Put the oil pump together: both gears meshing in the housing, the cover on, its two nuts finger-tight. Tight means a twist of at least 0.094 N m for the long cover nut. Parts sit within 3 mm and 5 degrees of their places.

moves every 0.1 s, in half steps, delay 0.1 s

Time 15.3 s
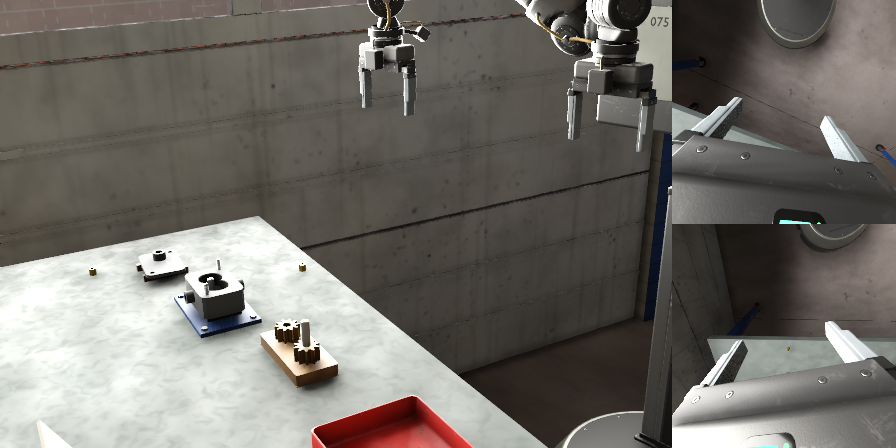C521 R524580629500600500565500424110e556486679 L608580550500600500565500424110e653477517

hold
B500500494
B500500480
B500500462
R501500506 B500500449
B500500442
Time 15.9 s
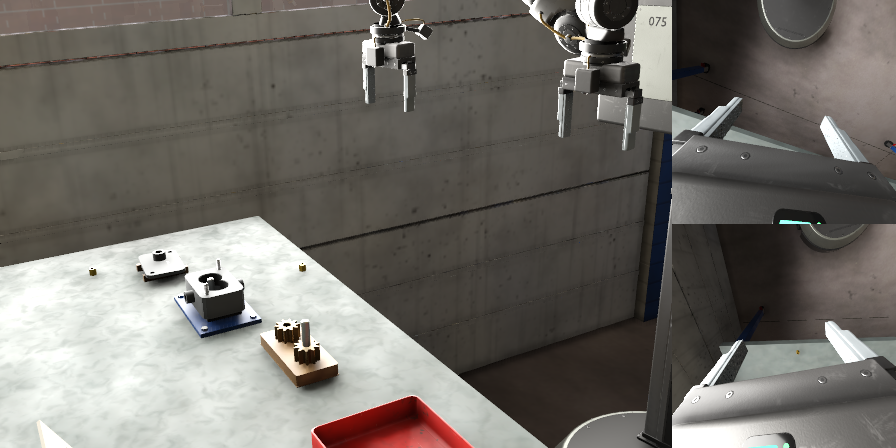C521 R526579641500600500559500419110e560486686 L603580556500600500559500419110e647477519

R499500506 L500500504 B500500442
B500500450
R502498496 B500500465
B500500483
R500500494 B504500496
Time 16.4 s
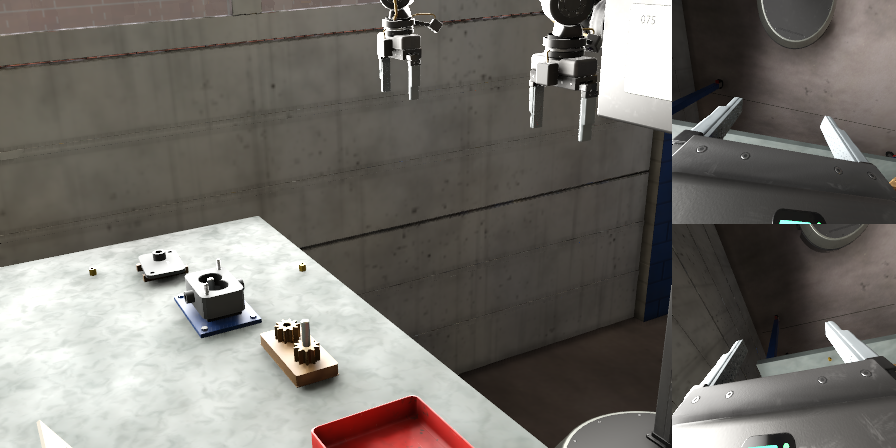C521 R534580669500600500544500410110e576486709 L594580572500600500544500410110e630478527

R500500494 L502500494 B512500501
B522500501
B532500501
L492502498 B541500501
B549500500
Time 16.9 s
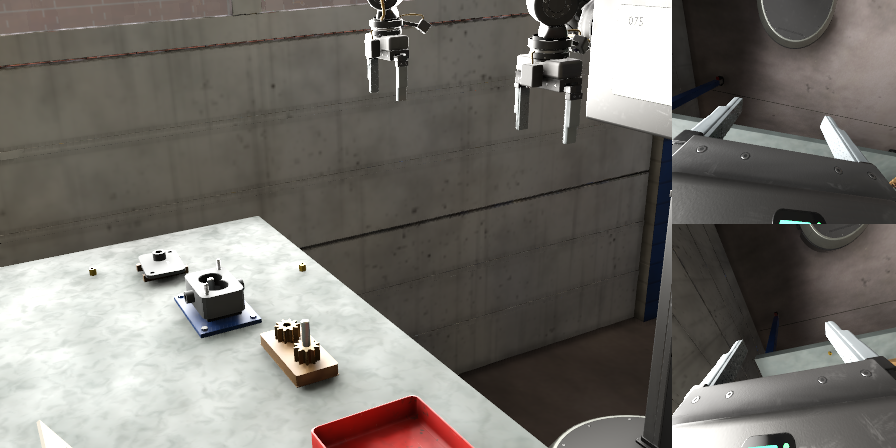C521 R524579664500600500544500410110e568486705 L585580566500600500544500410110e621477523

B556500500
B561500501
B564500501
B566500500
B567500500
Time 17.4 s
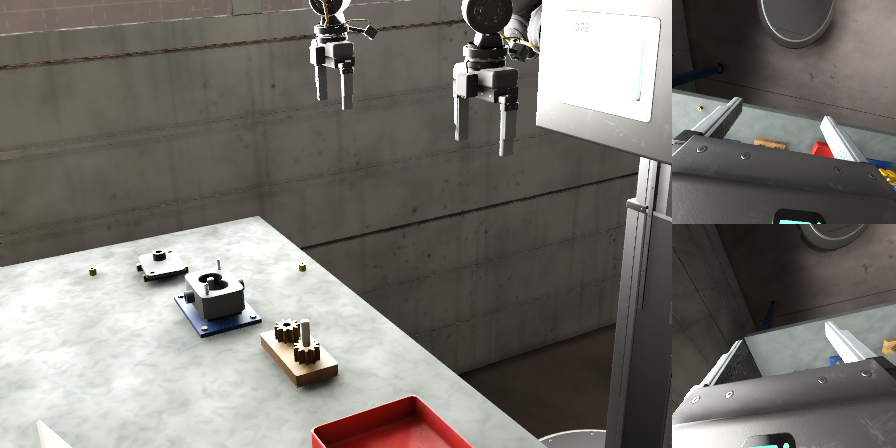C521 R494580649500600500544500410110e540486691 L555580552500600500544500410110e593477510

B565500500
B563500500
R502498500 B560500500
B553500501
B547500501
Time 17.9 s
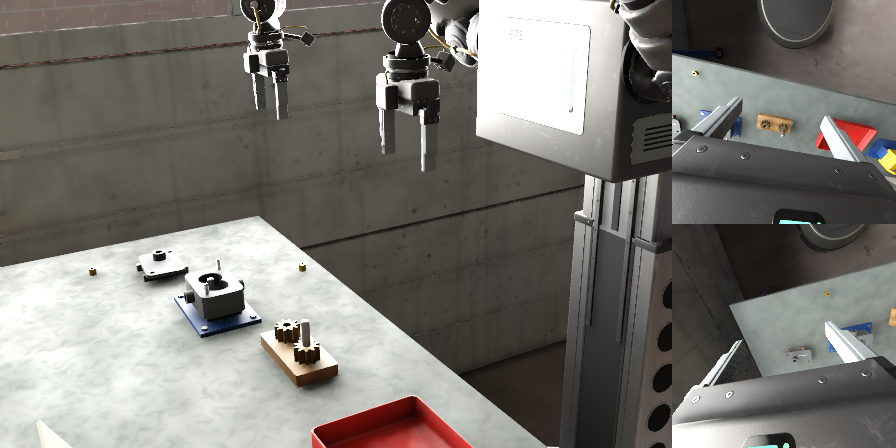C521 R462580634500600500544500410110e508486676 L524580536500600500544500410110e561477494

B538500500
B529500500
B519500500
B510500500
B502500503
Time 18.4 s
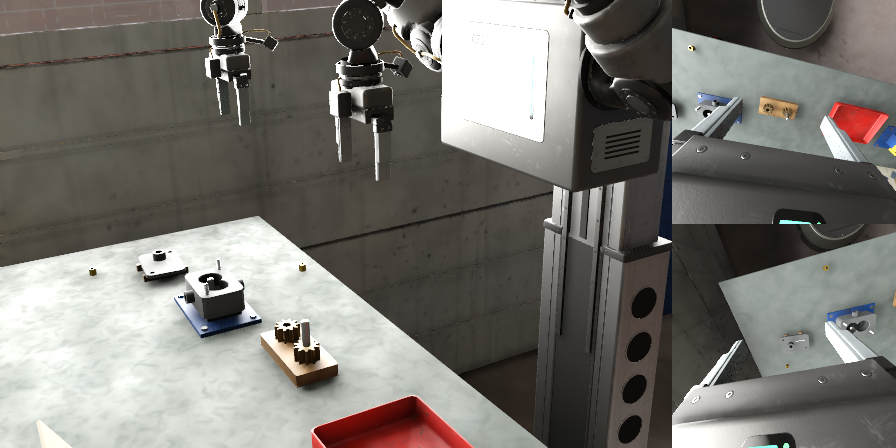C521 R447580626500600500544500410110e491486667 L508580529500600500544500410110e544477486

B499500511
B499500522
R500500496 B500500533
L498502494 B500500543
R498500494 B500500551
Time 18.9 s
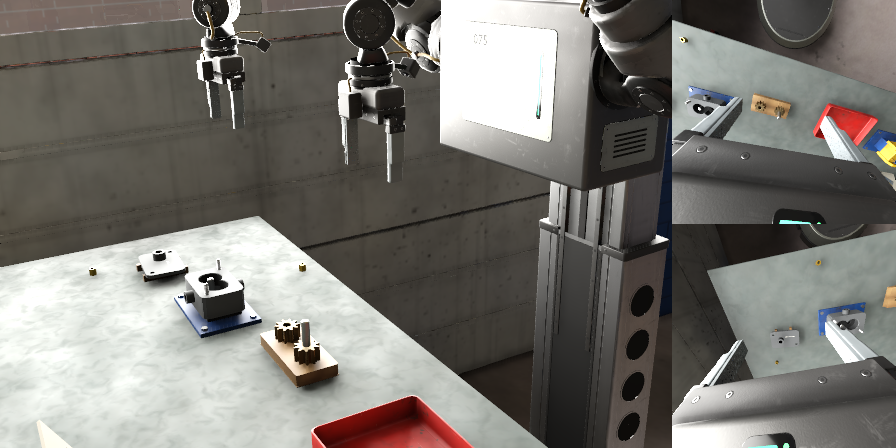C521 R444580615500600500551500414110e485486660 L512580523500600500551500414110e549477482

B500500559
B500500565
R502498498 B500500570
L502500498 B500500575
B500500578
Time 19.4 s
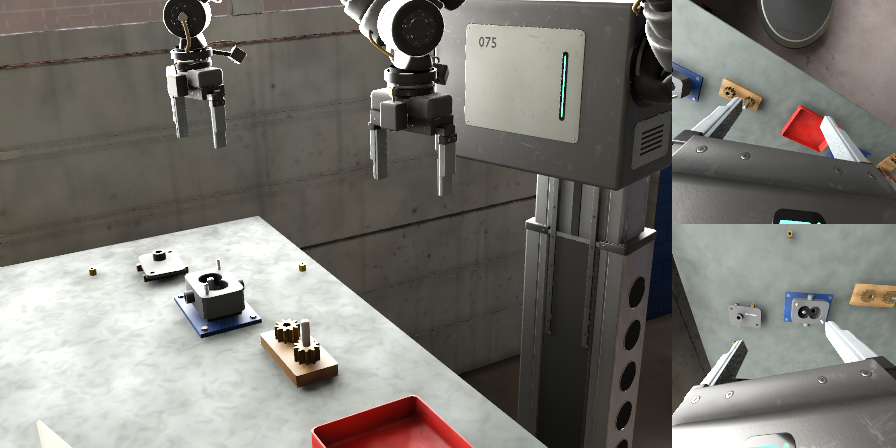C521 R438580576500600500570500429110e467486632 L527580504500600500570500429110e571477474

B500500579
R503498499 B500500578
B500500577
B500500573
B500500568
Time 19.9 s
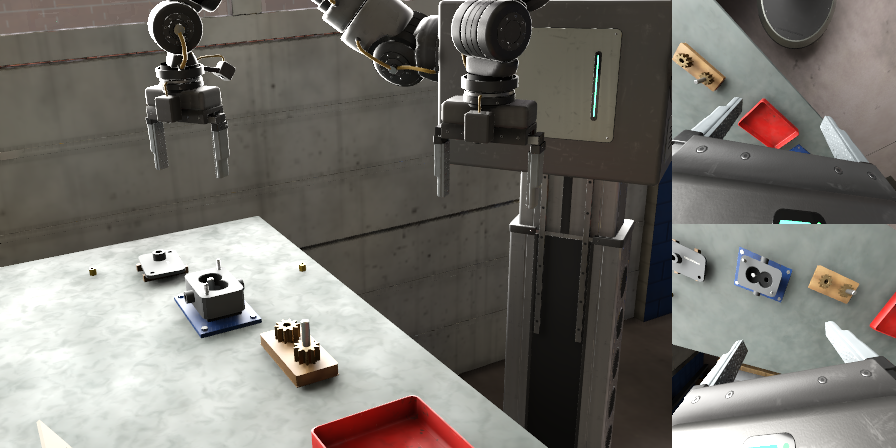C521 R443580529500600500588500453110e455486591 L550580486500600500588500453110e601477471

B500500563
B500500556
B500500548
R500500503 B500500538
R499500504 L499500501 B500500529
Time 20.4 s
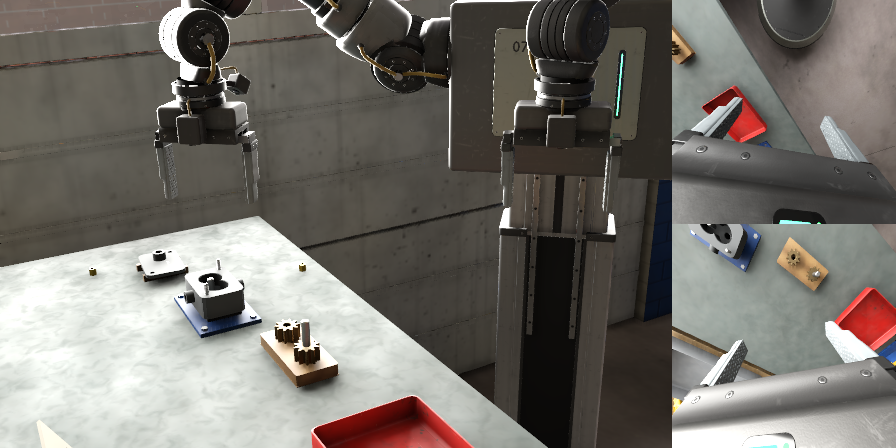C521 R456580497500600500596500473110e455486558 L570580478500600500596500473110e624477474

B500500519
R497500503 B500500509
R497500503 L497498503
hold
L500500500
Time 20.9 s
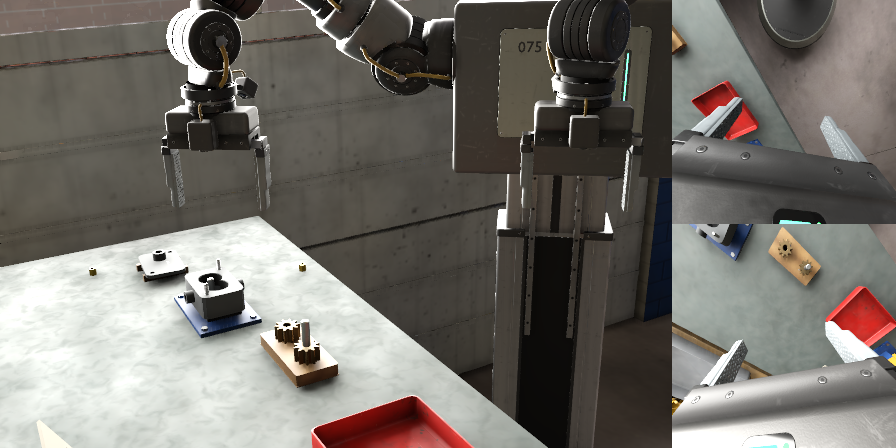C521 R460580491500600500597500478110e455486549 L574580477500600500597500478110e630477477

hold
L501500499
hold
hold
R505516512500500500492
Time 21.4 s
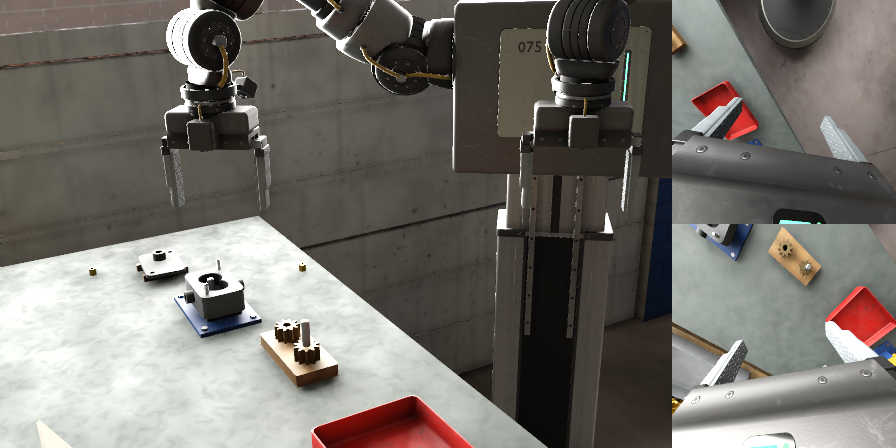C521 R460580491500600500597500478110e455486549 L574580477500600500597500478110e630477477

R513536523500498500481
R520558538
R527574548500498500476
R532586557500498500500
R533590561500496500489
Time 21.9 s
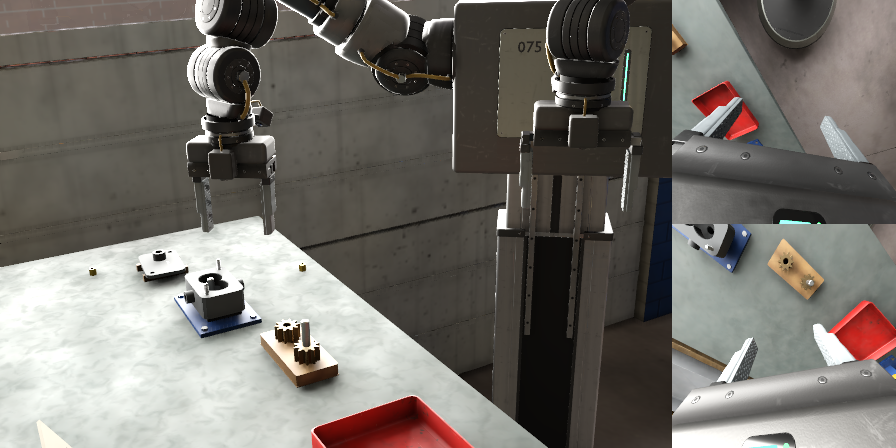C521 R464594500500600500598500479080e451492552 L574580477500600500597500478110e630477477

R533592561
R535592560500498500489
R535592560500496500500
R532590557
R526580547499498499500
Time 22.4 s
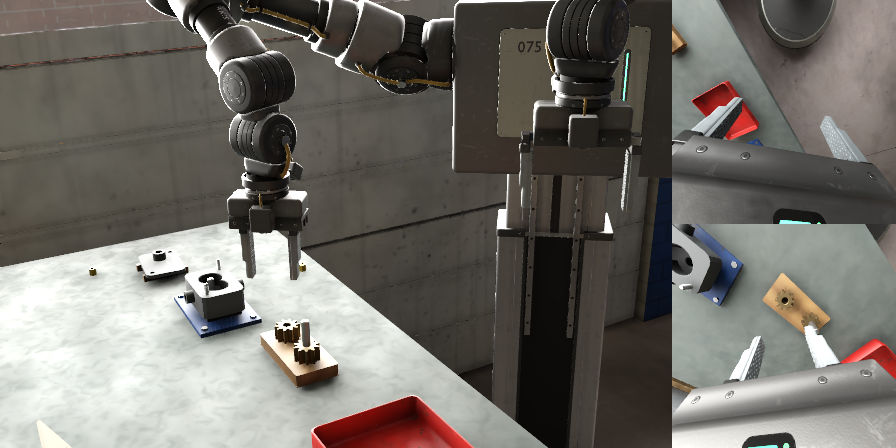C521 R473620517499600500598501482057e443507550 L574580477500600500597500478110e630477477

R518566532499498499500
R510546518
R504526507
R503510503
hold
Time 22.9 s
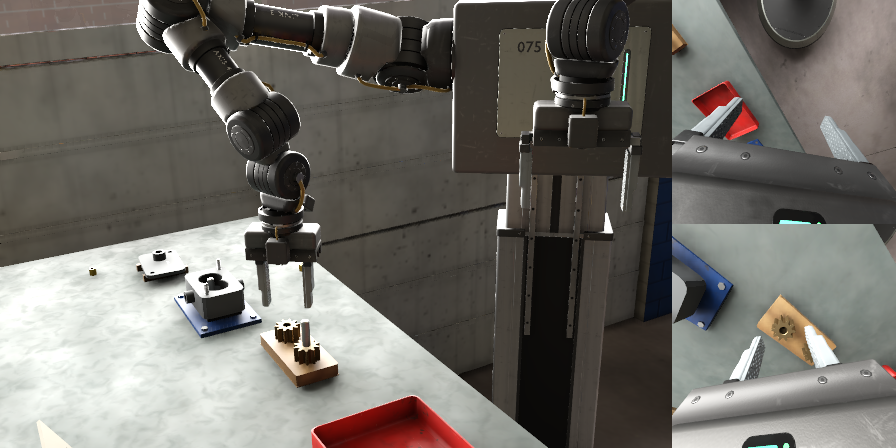C521 R477633523500600500599500483057e440520546 L574580477500600500597500478110e630477477

hold
R500500500
hold
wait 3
R496520496500498500496
R493540493500498500493
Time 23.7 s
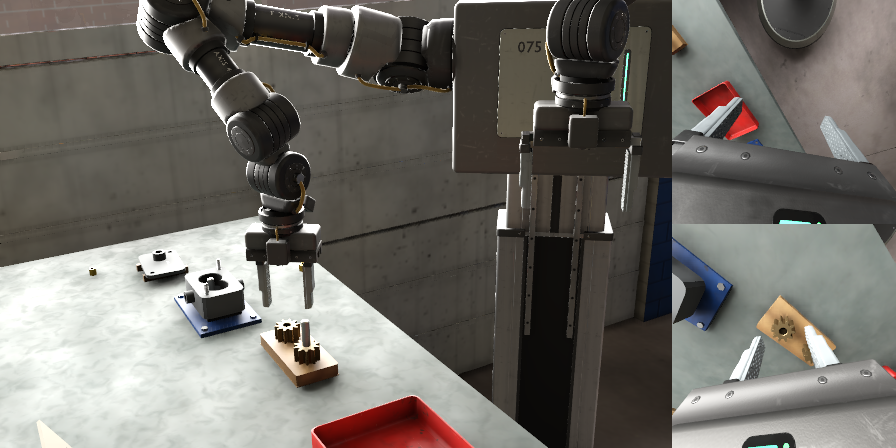C521 R477633523500600500599500483057e440520546 L574580477500600500597500478110e630477477

R495546494500498500500
R497538497
R500520497
R501506499500500500476
hold
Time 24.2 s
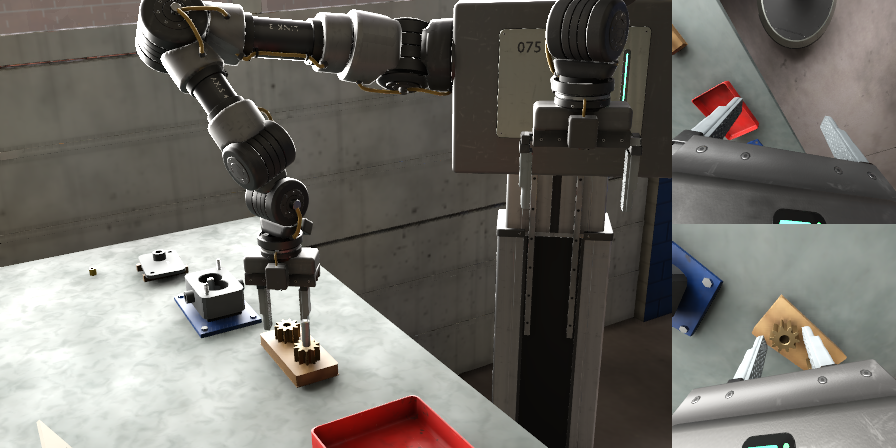C521 R476643522500600500599500485050e439527541 L574580477500600500597500478110e630477477

hold
hold
hold
hold
R497482503
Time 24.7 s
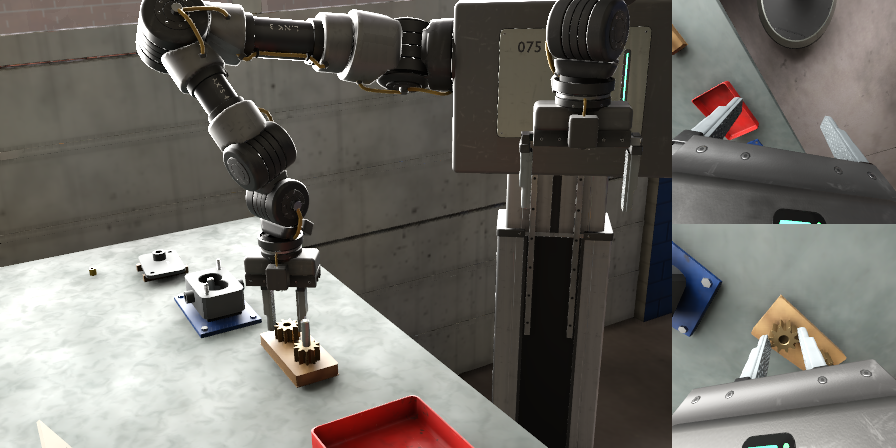C521 R476643522500600500599500485039e439527541 L574580477500600500597500478110e630477477

R491466511500498500500
R473454530499494501500
R458452549501490501500e477504630
R462466547500492500500e483528628
R469480538500494500500e493532595
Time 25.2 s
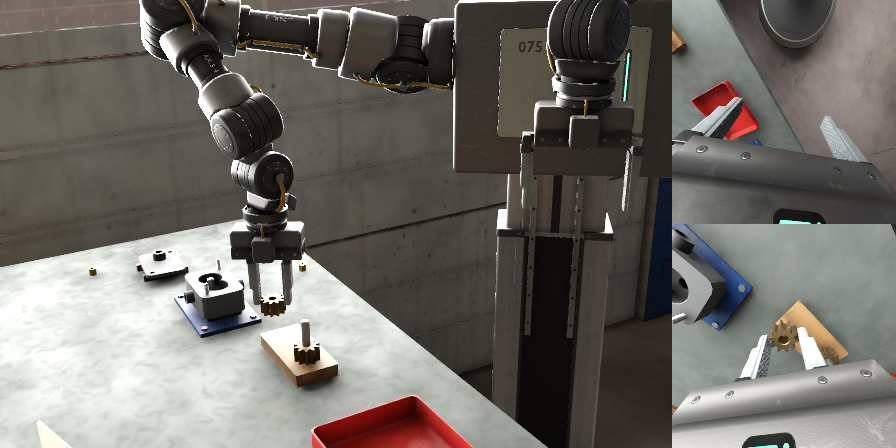C521 R469633529500600500599500490039e436524560 L574580477500600500597500478110e630477476

R474486528501494501500e499522568
R476488524501494501500e504504550
R477488526501494501500e508470533
R474484531501492501500e515438516
R462482547500490500500e526408520
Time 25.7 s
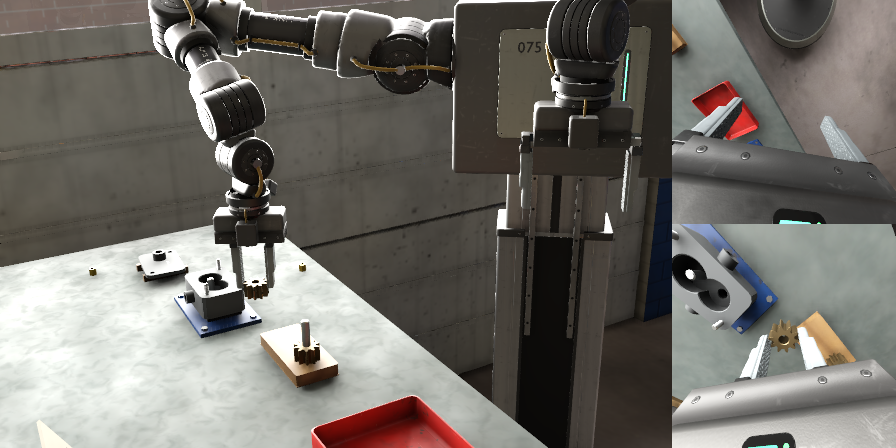C521 R462630536500600500600500496039e436527578 L574580477500600500597500478110e630477477

R444476563500488500500e536396532
R430476575500486500500e540410545
R428484585500484500500e537434547
R432498580500484500500e526460538
R448514562501488501500
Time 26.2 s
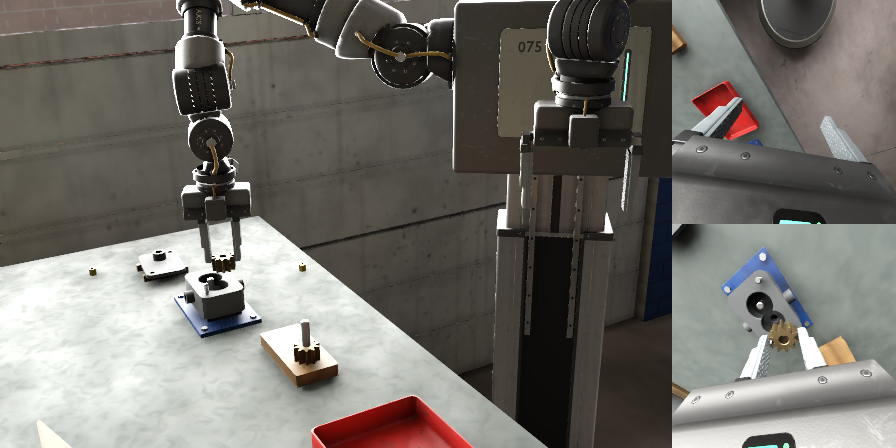C521 R446625555500600500600500509039e444504588 L574580477500600500597500478110e630477476

R469524538501492501500
R485524516
R496516504
R501506501
hold
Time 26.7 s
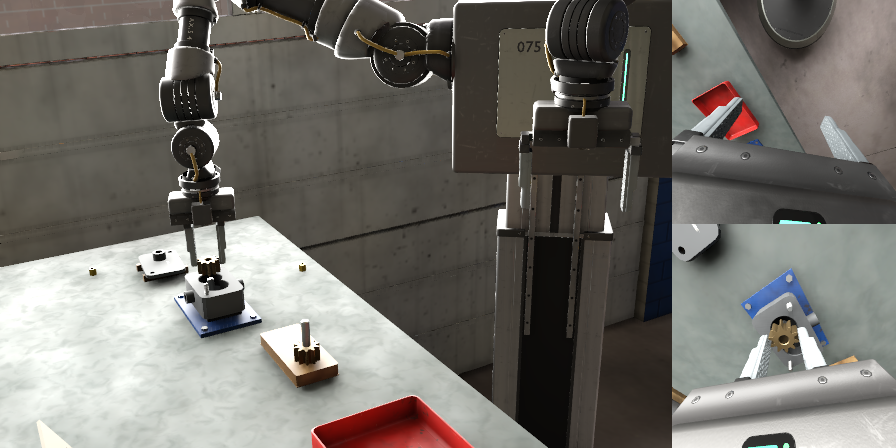C521 R439631562500600500599500514039e445505591 L574580477500600500597500478110e630477476

hold
hold
hold
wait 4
R500502500
R500506497500498500500
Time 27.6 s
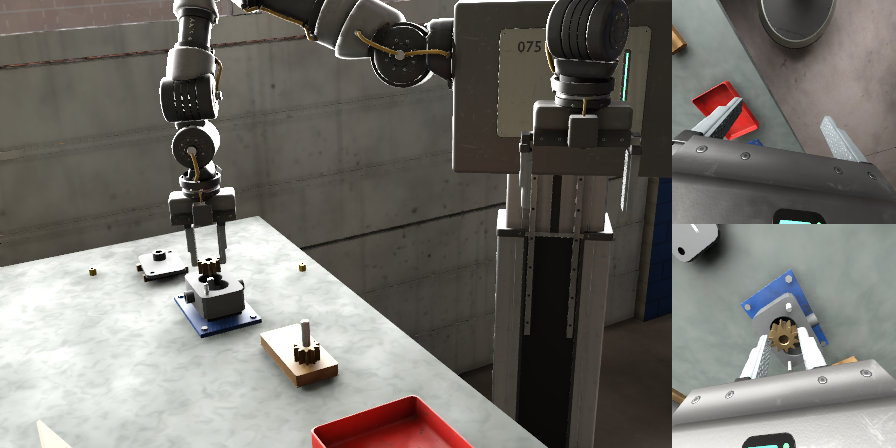C521 R439631562500600500599500514039e445505591 L574580477500600500597500478110e630477477

R500508497
R500510500500498500500
R500510500
R500510500
R500508500
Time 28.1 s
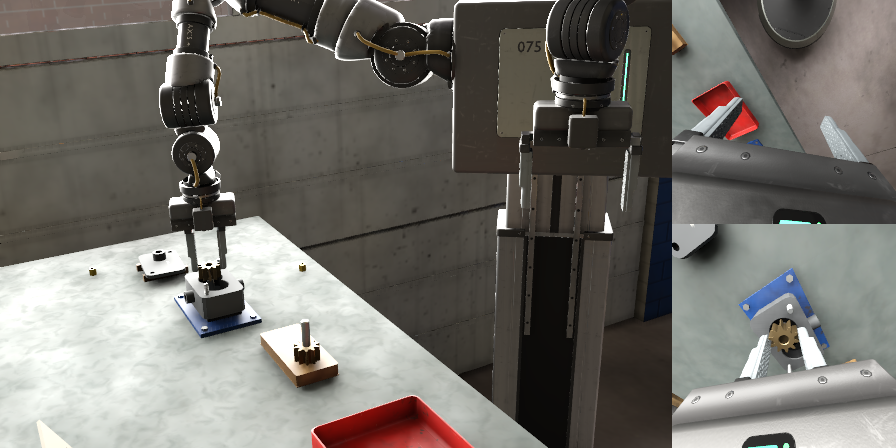C521 R439633562500600500599500515039e443508591 L574580477500600500597500478110e630477477

R500508500
R501510501
R501510501
R501510501
R501510501
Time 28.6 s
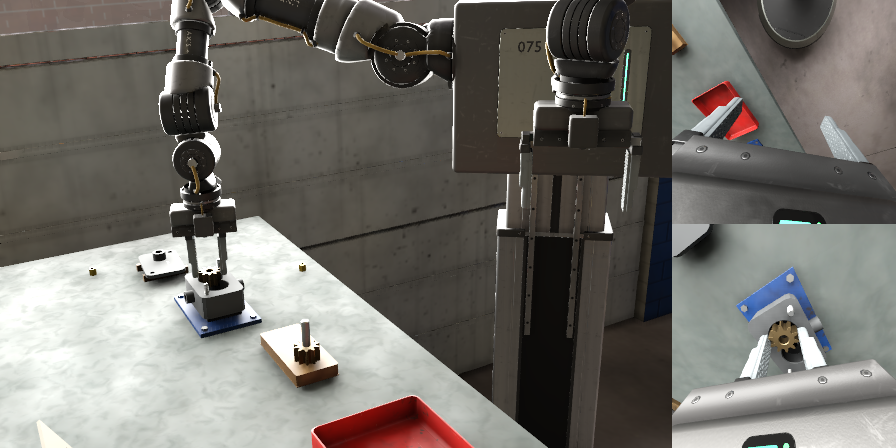C521 R439636562500600500599500515039e442511590 L574580477500600500597500478110e630477476

R500508500
hold
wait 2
R500500500
hold
hold
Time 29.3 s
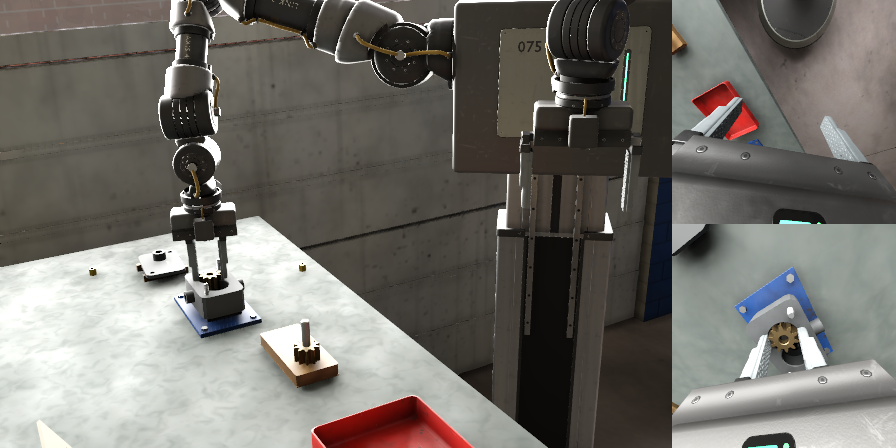C521 R439637562500600500599500515039e442512590 L574580477500600500597500478110e630477476

hold
R500498500
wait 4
R500500500500500500510
R500500500500500500508
hold
hold
R503490500
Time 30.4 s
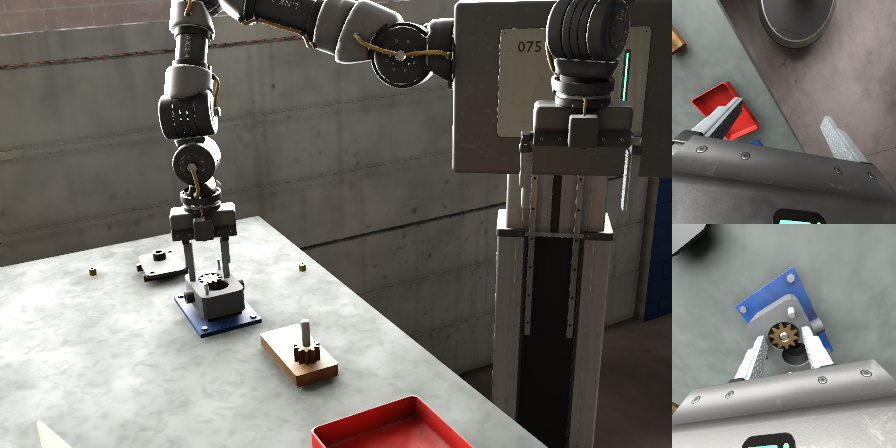C521 R439637562500600500599500515048e442512590 L574580477500600500597500478110e630477477

R503474497
R514462482
R534458459500498500500
R553464434500496500495
R567474413500496500500
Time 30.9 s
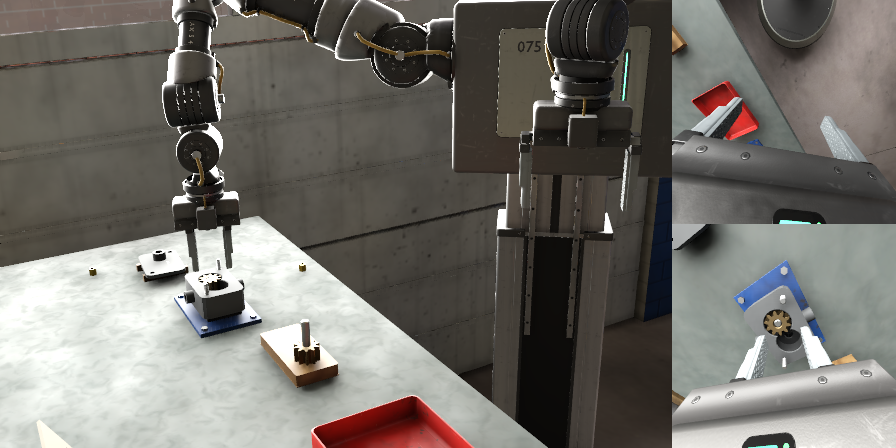C521 R443630558500600500599500516047e443507590 L574580477500600500597500478110e630477477

R566486415500496500493
R554492431500496500500
R541494444500496500500e476566476
R538494450500496500497e479566470
R538494450e484546452
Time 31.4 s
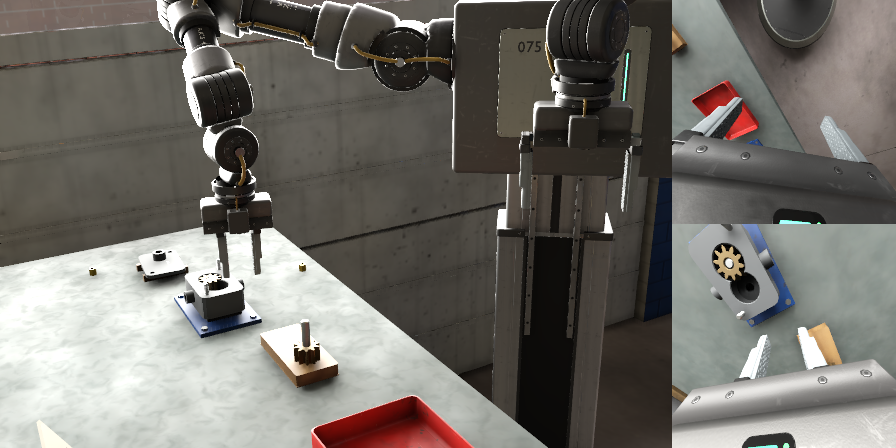C521 R458626538499600500598501520040e438519582 L574580477500600500597500478110e630477476

R537494451e494504433
R535494450499498499500e508458413
R538494450499496499500e517438402
R544492442e528438387
R557488423499496499497
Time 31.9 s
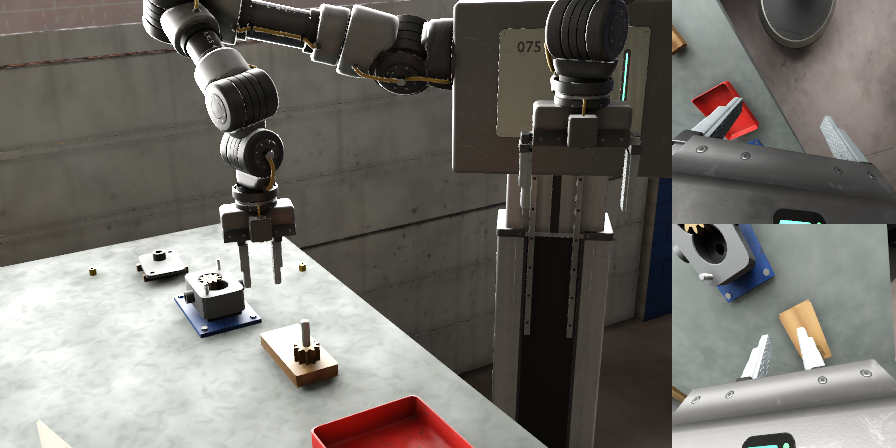C521 R468625525499600500598500522037e438517561 L574580477500600500597500478110e630477477

R566492412499494499500
R561504424
R543514446499498499500
R523516469499498499500
R509512489
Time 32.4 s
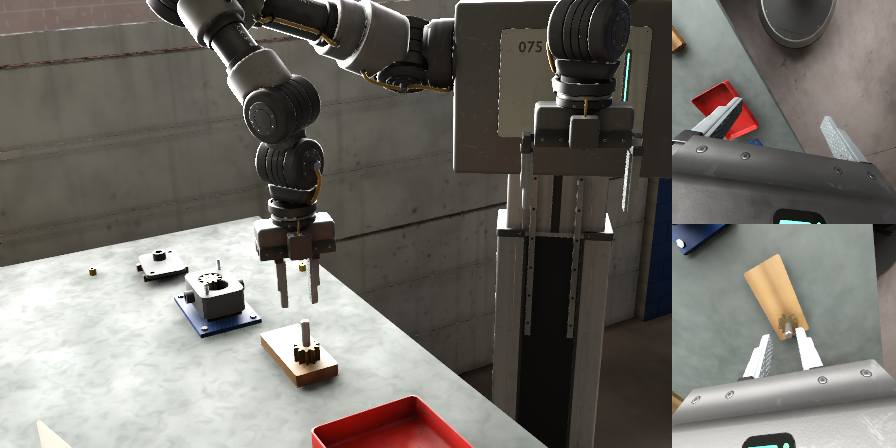C521 R483625506500600501597500525034e450509529 L574580477500600500597500478110e630477477

hold
R499500499
hold
hold
hold
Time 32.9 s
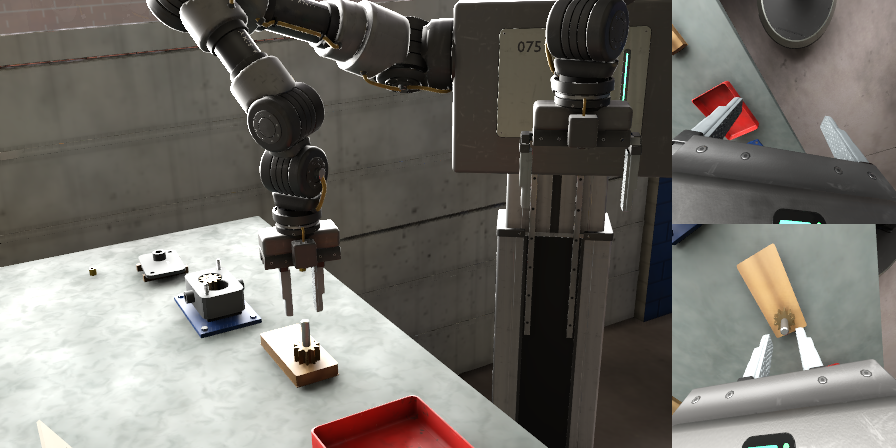C521 R484627504500600500597500525034e451510526 L574580477500600500597500478110e630477477

hold
hold
R501514501500500500495
R501530501500500500492
R501534501
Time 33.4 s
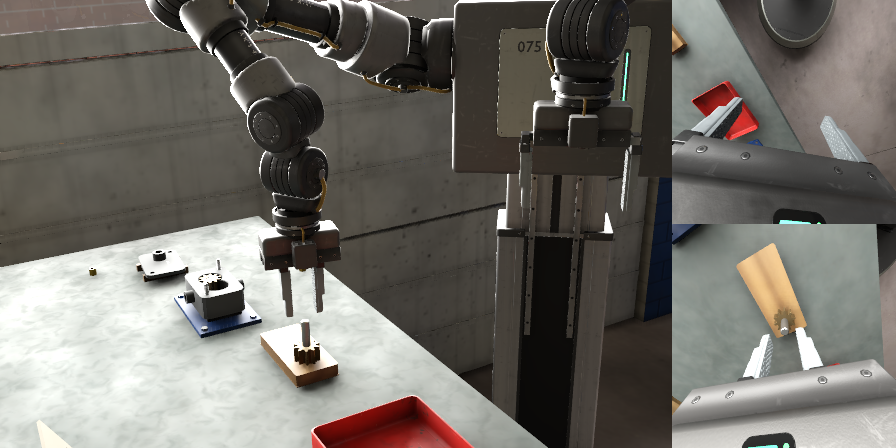C521 R484628505500600500597500525034e450511526 L574580477500600500597500478110e630477477

R500532500500500500491
R500530500
R501526501
R503514500
R501504499499500501476
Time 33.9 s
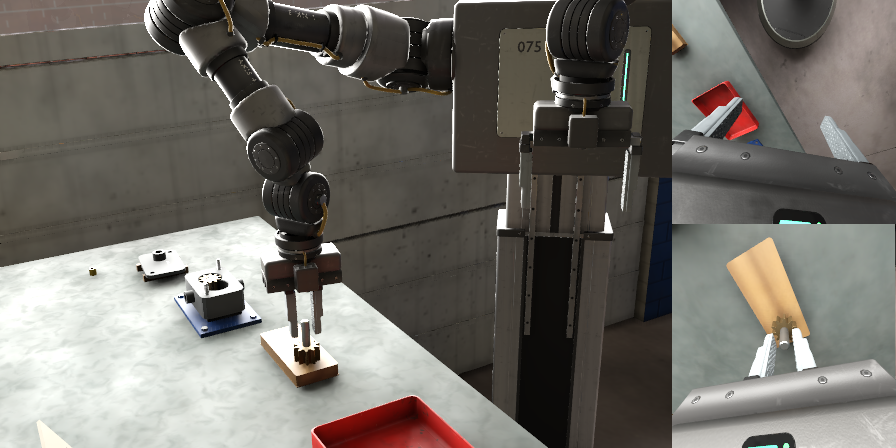C521 R484637505500600500597500525024e450518522 L574580477500600500597500478110e630477477

R500500500
hold
hold
hold
hold
R499482501
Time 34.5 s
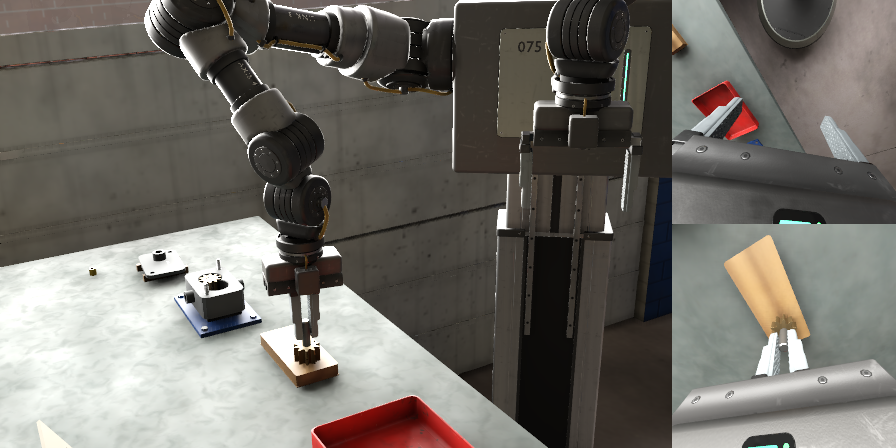C521 R484637505500600500597500525012e450519521 L574580477500600500597500478110e630477477

R497462505
R485448522500502500500
R465442542500506500500
R444448566500508500500
R431462582500510500500
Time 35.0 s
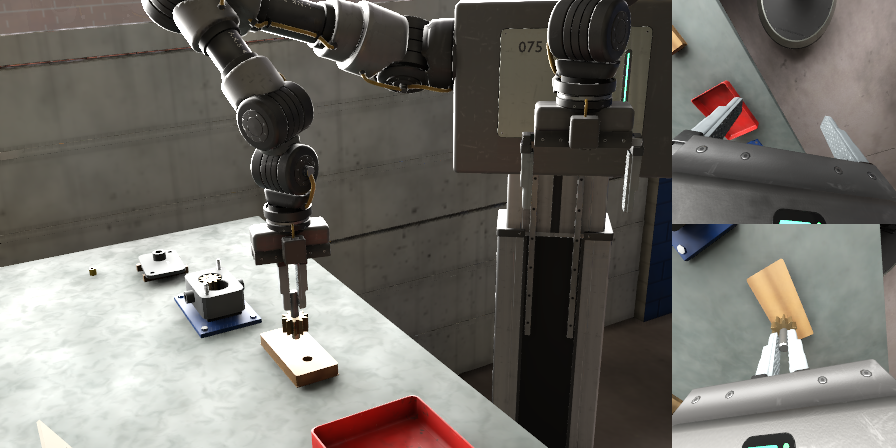C521 R479626511500600500597500522012e447511533 L574580477500600500597500478110e630477476

R437474580500510500500e460526654
R448482568501508501500e474538630
R451484560501508501500e494514607
R453484558501508501500e514472579
R450482564501508501500e526444568
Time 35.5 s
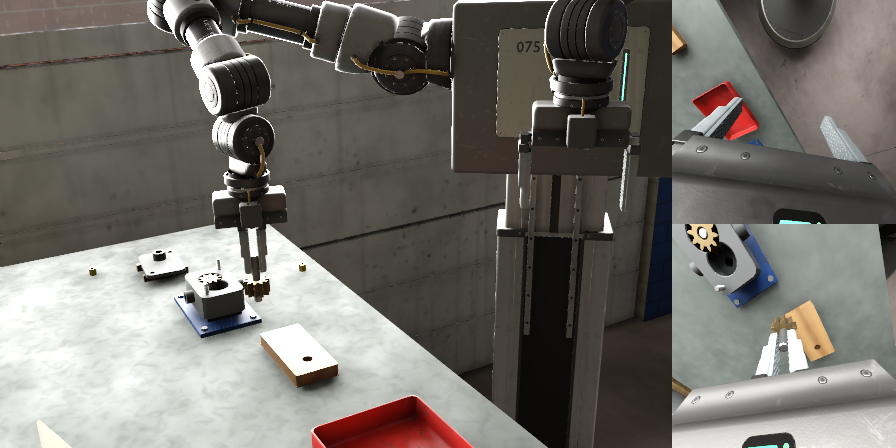C521 R463620530501600499599499514012e438515571 L573580477500600500597500478110e630477476

R445482568501508501500e532442566
R439490576501510501500e532452566
R433502581501510501500e529462557
R445520568501508501500
R462536547501506501500
